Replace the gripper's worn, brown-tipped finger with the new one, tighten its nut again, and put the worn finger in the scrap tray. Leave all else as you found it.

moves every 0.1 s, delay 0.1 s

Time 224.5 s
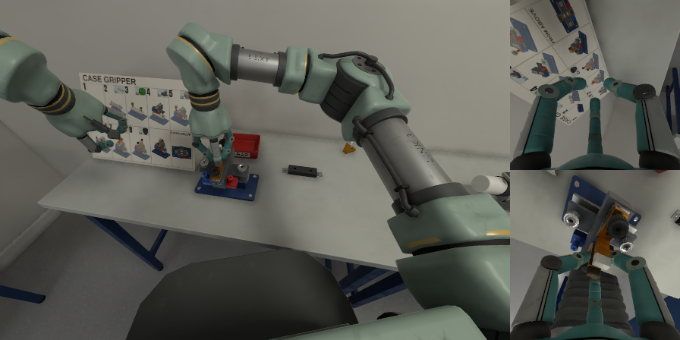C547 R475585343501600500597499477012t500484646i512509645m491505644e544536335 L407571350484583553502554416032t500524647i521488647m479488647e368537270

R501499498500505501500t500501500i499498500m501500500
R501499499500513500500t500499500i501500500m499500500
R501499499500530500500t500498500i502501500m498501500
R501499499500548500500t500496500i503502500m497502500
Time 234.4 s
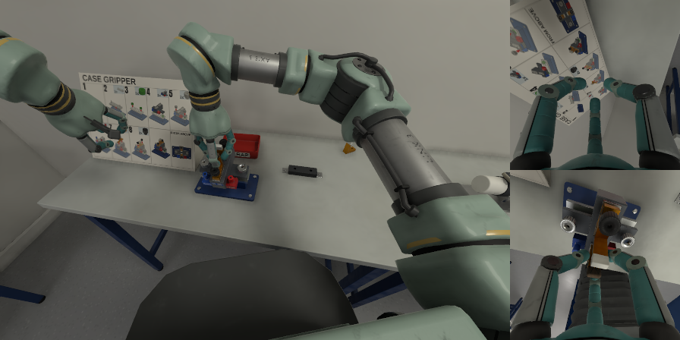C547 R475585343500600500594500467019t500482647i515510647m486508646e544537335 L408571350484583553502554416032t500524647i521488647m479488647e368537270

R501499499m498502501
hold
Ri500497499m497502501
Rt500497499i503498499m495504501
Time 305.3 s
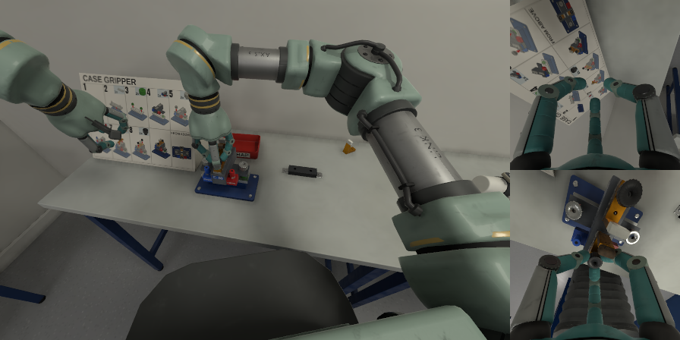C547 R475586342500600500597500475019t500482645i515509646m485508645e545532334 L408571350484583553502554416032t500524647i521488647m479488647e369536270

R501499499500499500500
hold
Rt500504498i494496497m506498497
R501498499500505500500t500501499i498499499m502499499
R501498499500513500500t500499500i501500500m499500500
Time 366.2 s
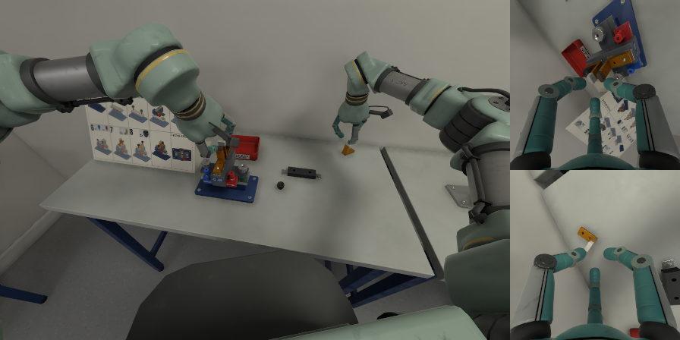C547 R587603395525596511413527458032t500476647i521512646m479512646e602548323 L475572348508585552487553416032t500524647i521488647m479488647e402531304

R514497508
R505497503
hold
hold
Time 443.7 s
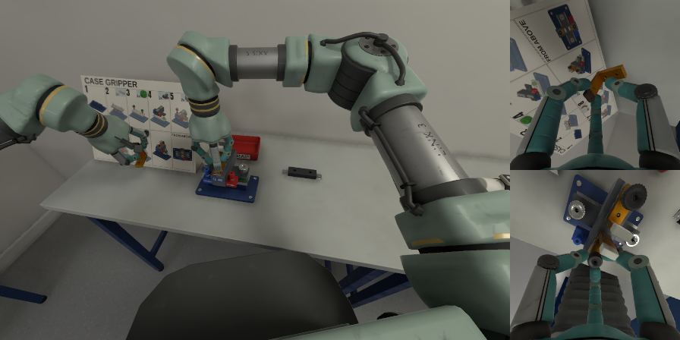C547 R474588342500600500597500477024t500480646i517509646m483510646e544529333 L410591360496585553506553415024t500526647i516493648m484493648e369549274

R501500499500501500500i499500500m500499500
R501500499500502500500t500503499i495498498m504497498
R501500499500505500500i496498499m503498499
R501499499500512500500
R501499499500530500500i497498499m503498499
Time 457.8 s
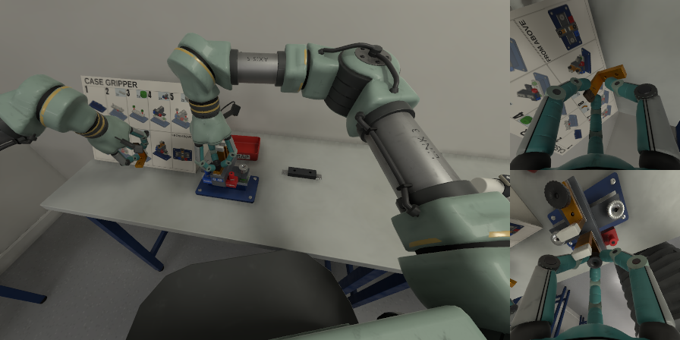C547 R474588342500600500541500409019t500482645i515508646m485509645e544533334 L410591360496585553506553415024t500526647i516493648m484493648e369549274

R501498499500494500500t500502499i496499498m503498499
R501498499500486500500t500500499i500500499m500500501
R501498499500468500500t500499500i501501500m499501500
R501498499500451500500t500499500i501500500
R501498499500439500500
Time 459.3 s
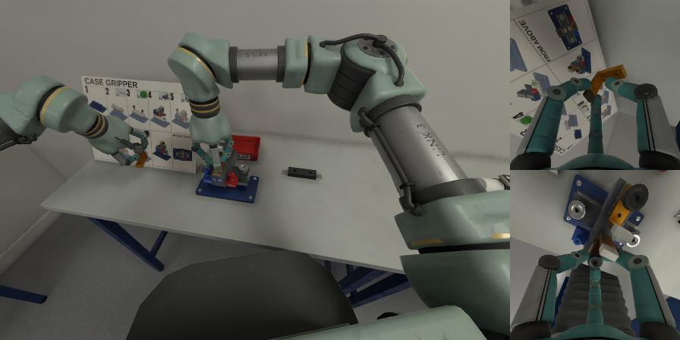C547 R474588342500600500597500477022t500481646i517509646m483510646e544529333 L410591360496585553506553415024t500526647i516493648m484493648e369549274

R501499499500512500500i492496496
R501498498500529500500t500506498i492496497m508495497
R501498498501548500500t500506498
R501498498501561500500
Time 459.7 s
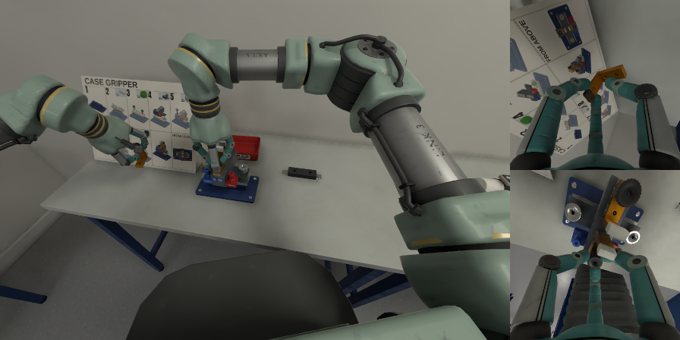C547 R474588342500600500595500467020t500482646i515508645m484509645e544530333 L410591360497585553506553415024t500526647i516493648m484493648e369549274

R501499499500561500500
R501499499500543500500i491496496
R501499499500522500500
hold
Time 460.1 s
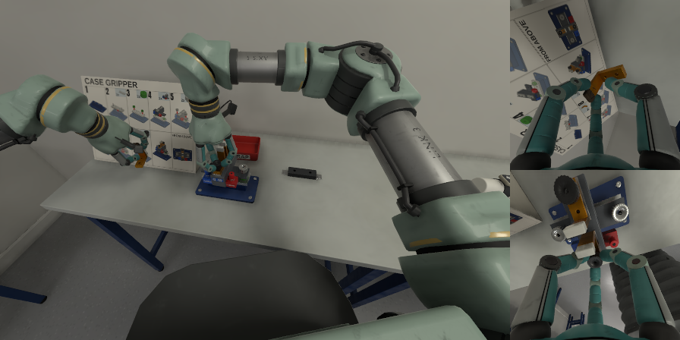C547 R474588342500600500547500411020t500482646i516508646m485509646e544532334 L410591360496585553506553415024t500526647i516493648m484493648e369549274

hold
hold
R501499499500494500500t500503498i496498498m503497498
R501498499500487500500t500499500i499500500m501500500
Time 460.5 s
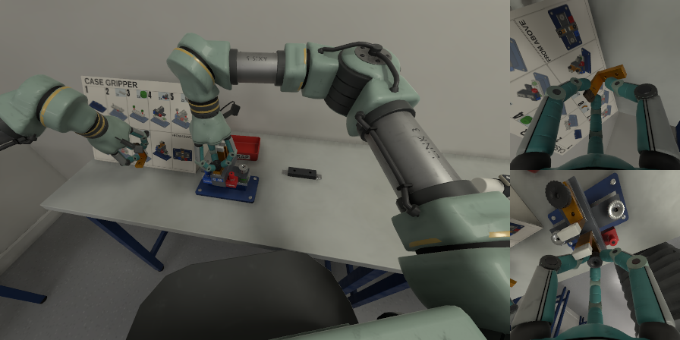C547 R474588342500600500541500409020t500482646i516508646m485509646e544532334 L410591360496585553506553415024t500526647i516493648m484493648e369549274

R501498499500468500500t500498500i501501500m499501500e498501500
R501498499500451500500t500498500i502501500m498502500
R501499499500439501500
R502499499500439501500m499501500
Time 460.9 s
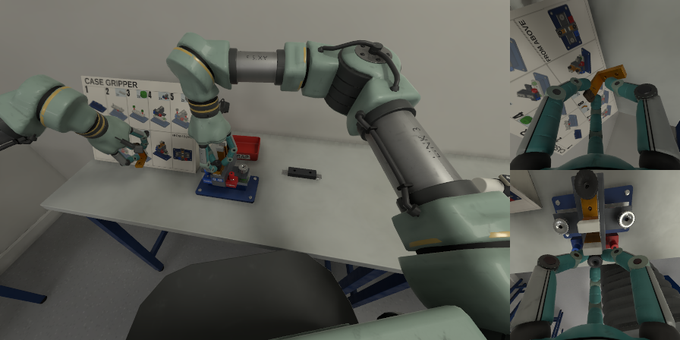C547 R474588342500600500569500428023t500480646i517510646m484510646e544532334 L410591360496585553506553415024t500526647i516493648m484493648e369549274

R502499499500457500500
Ri501500500
R501499499500494500500t500499500i501501500m499500500
hold
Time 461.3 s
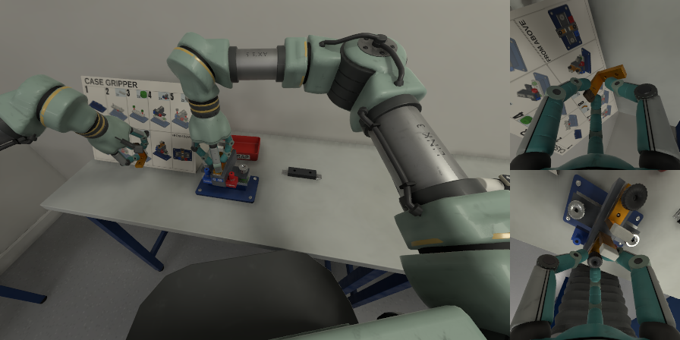C547 R474588342500600500597500477025t500480646i518510646m483511646e544529333 L410591360496585553506553415024t500526647i516493648m484493648e369549274

hold
R502499499500502500500t500503501i497499501m502498501
R502499499500503500500t500501500i498499499m502499499
R501499499500506500500t500505498i493496497m507496497
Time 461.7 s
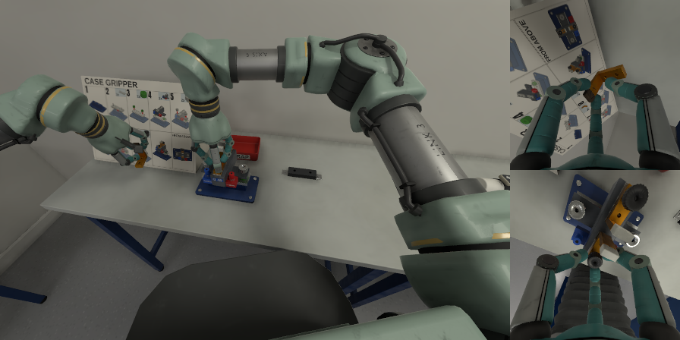C547 R474588342500600500597500476025t500480646i517510647m482510647e544529333 L410591360496585553506553415024t500526647i516493648m484493648e369549274

R501499498500512500500t500507497i490494495m510494495
R501498499500530500500t500505499i494496498m506496498
R501498499501548500500
R501498499501561500500i494498498
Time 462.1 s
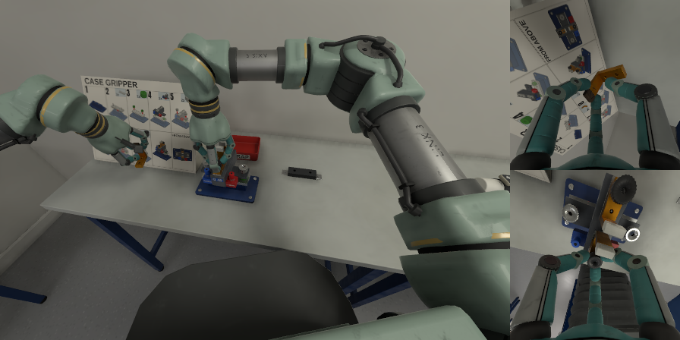C547 R474588342500600500589500454020t500482646i516508646m485509646e544530333 L410591360496585553506553415024t500526647i516493648m484493648e369549274

R501499499501561500500t500504498m506495497
R501499499500543501500t500505498i492497497
Rt500505497i491497496m507494496
R501498499500506500500
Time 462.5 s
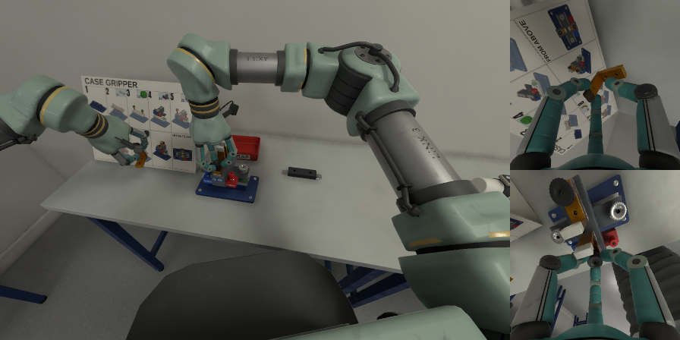C547 R474588342500600500546500411020t500482646i516508646m485510646e544532334 L410591360497585553506553415024t500526647i516493648m484493648e369549274

Rt500503498i494498497m504495497
Rt500503499
hold
hold
R501498499500495501500t500502499i497499499m502498499
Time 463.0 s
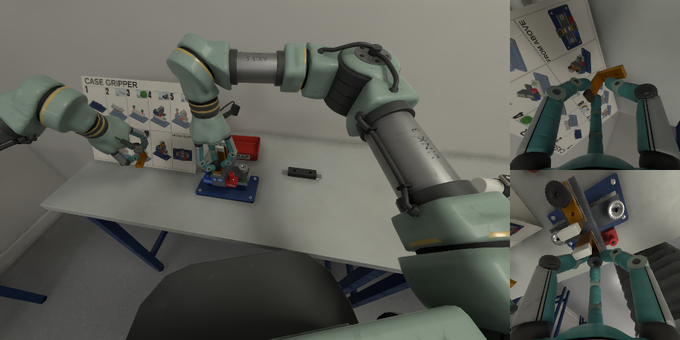C547 R474588342500600500541500409020t500482646i515508646m485509646e544532334 L410591360496585553506553415024t500526647i516493648m484493648e369549274

R501498499500487501500t500500499i500500501m501500500
R501498499500468500500t500498500i501501500m499501500
R501498499500451500500
R501499499500439500500e498494498
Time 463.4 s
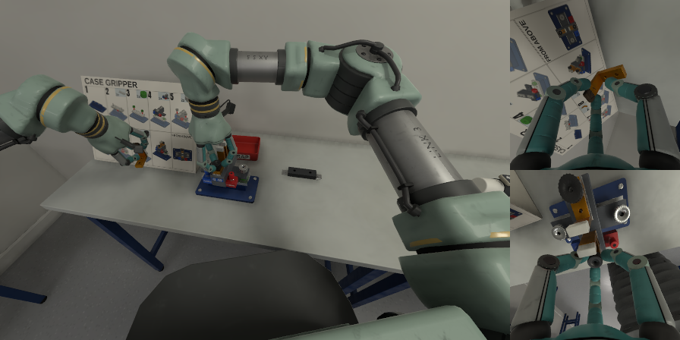C547 R474588342500600500562500422023t500481646i517510647m483510646e544532334 L410591360496585553506553415024t500526647i516493648m484493648e369549274

R502499499500439500500
R502499499500457500500
hold
R501499499500494500500
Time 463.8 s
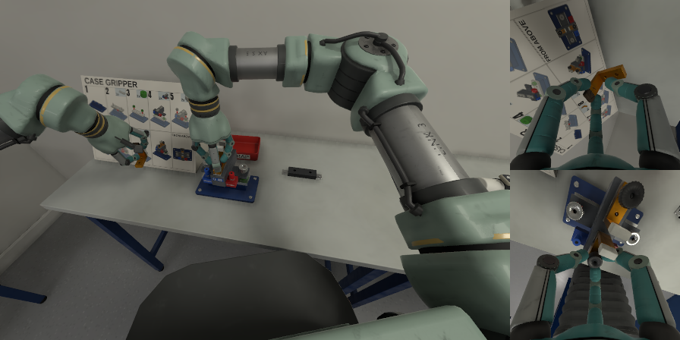C547 R474588342500600500597500475024t500480646i517510646m483510646e544529333 L410591360496585553506553415024t500526647i516493648m484493648e369549274

Ri501500500m499500500
hold
Rt500502501i498499501m502498501
R501499499500501501500t500501499i497499499m502498499
R501499499500503501500t500505498i493496497m507496497
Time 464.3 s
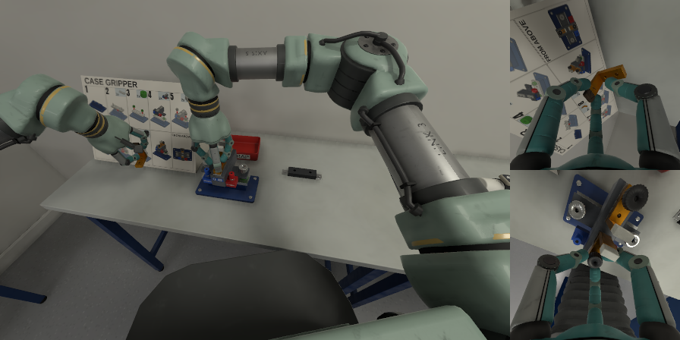C547 R474588342500600500597500477023t500481646i517510646m483510646e544528333 L410591360496585553506553415024t500526647i516493648m484493648e369549274

R501499499500506500500t500505497i492495496m508496496
R501499499500512500500t500504499i495497498m506497498
R501499498500529500500
R501499498500548500500i494498498m505496498
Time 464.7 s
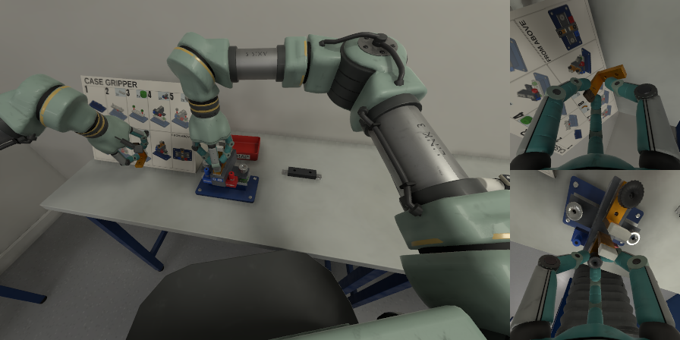C547 R474588342500600500595500467020t500482645i516509646m485510646e544529333 L410591360496585553506553415024t500526647i516493648m484493648e369549274

R502499499500561500500e498512503
R501499499500561500500i492497497m505495497
R501499499500543500500t500505498i492497496m506495496
R501499499500522500500i491496496m507494496
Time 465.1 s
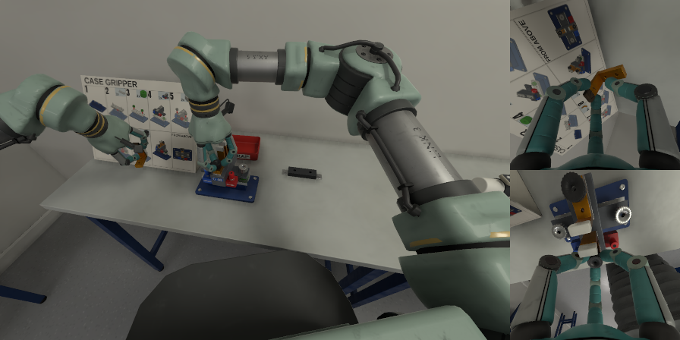C547 R474588342500600500551500414020t500482646i516508646m485509646e544532334 L410591360496585553506553415024t500526647i516493648m484493648e369549274

Rm507495496
Ri491497496
hold
R501499499500499500500t500504498i493498497m505496497
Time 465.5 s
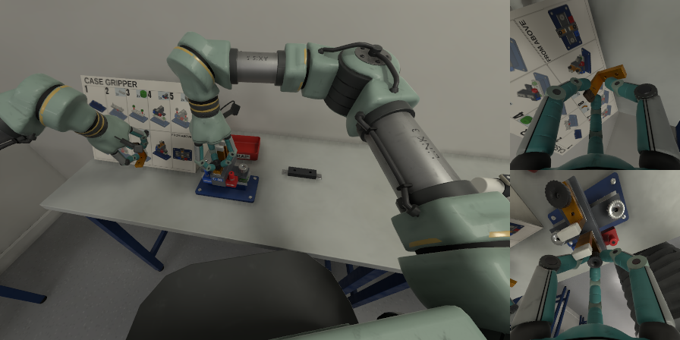C547 R474588342500600500541500409019t500482646i515509646m485509646e544533334 L410591360496585553506553415024t500526647i516493648m484493648e369549274

R501498499500495500500t500501499i498499499m502499499
R501498499500487500500t500499500i501500500m499500500
R501498499500469500500t500498500i502501500m499501500
R501498499501451500500i501500500m499501500
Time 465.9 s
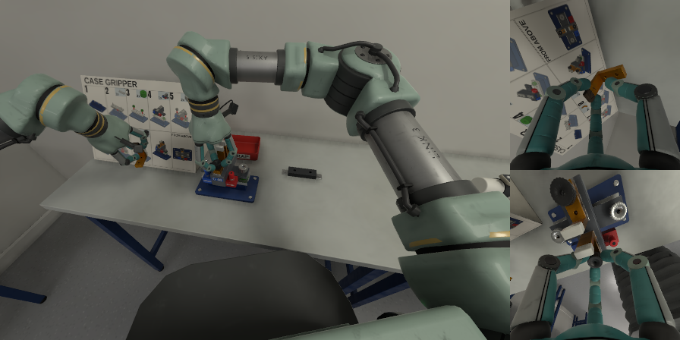C547 R474588342500600500550500413022t500481646i516510646m484509646e544532334 L410591360496585553506553415024t500526647i516493648m484493648e369549274

R501499498500439500500
R501499499500439500500
R502499499500457500500
R502499499500478501500
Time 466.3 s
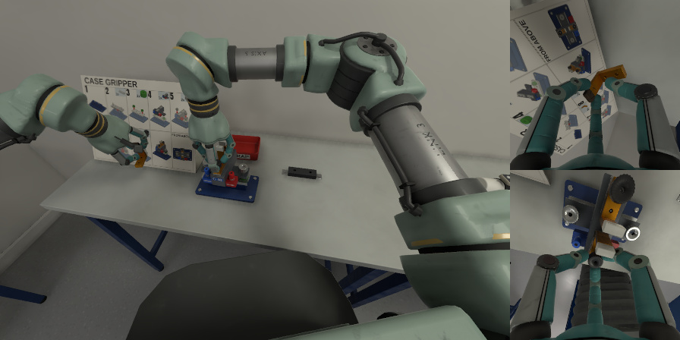C547 R474588342500600500594500467024t500480645i517510646m483510646e544529333 L410591360496585553506553415024t500526647i516493648m484493648e369549274

R501498499500494501500
R501498499
hold
Rt500502501i498499501m502499501
R501499499500501500500t500500501i498499499m502499499
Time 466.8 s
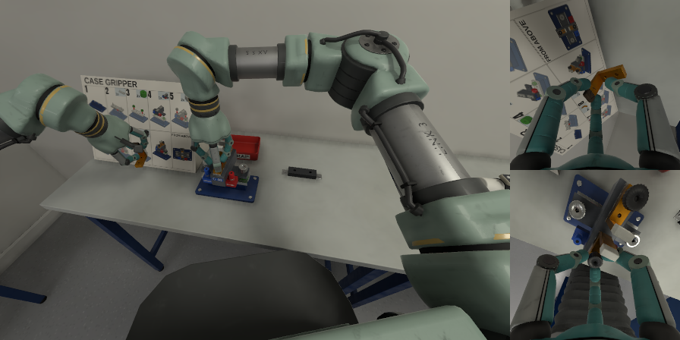C547 R474588342500600500597500477024t500480645i517510646m483510646e544528333 L410591360496585553506553415024t500526647i516493648m484493648e369549274

R501499499500503500500t500503499i493496497m506496497
R501499499500506500500t500505497i491495495m508495495
R501499499500512500500
R501499499500529500500t500506498i491495496m508495497
